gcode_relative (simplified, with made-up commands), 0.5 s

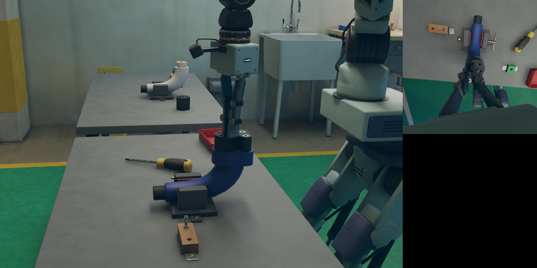R 453 248 190, 0 -1 -100, 37 -93 1, 8. Base. Camera 662 1175 476, -15 -94 -30, -99 15 2

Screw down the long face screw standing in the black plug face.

G91 G1 X0.0 Y0.0 Z0.5 A-0.1 B0.1 C10.4 S18.1
